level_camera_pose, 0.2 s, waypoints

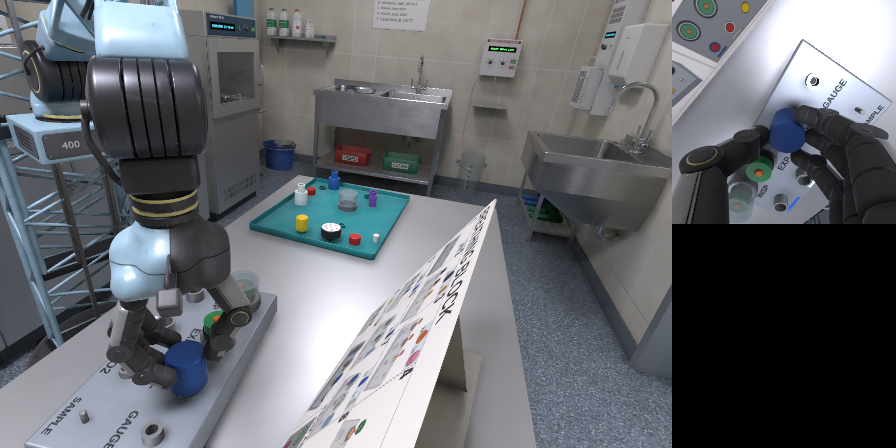R -155 340 337, 0 100 0, -96 0 -29, 41, tips 0 -29 175, 30 22 176, 0 35 178, -30 20 176. Base. Camera 439, 3 43 90, 100 -6 0
R461585334500600500404500471041t500500500i500500500m500500500r500500500 B500500500

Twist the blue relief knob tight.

R461585334500600500400500509026t500504499i500501500m500496500r500501500
